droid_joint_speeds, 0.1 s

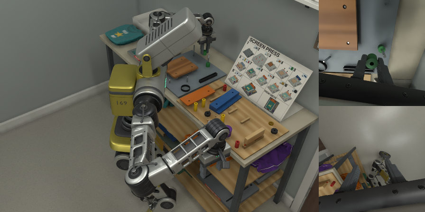R joints 98 90 -74 121 -77 111 90, 299 -389 1056, 0 0 -100, -83 -56 0, 60. L joints 64 97 -69 86 -86 85 -72, 312 595 934, 0 0 -100, 87 48 0, 25. Torso joints 396. Base. Camera 176 -1167 2051, -6 75 -66, 100 7 -1

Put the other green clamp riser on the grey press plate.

[0.00, 0.00, 0.00, 0.00, 0.00, 0.00, 0.00, 0.46, 0.53, -0.01, -0.49, -0.77, -0.01, 0.08, -0.67, 0.83, 0.000, 0.000, 0.000, 0.00]
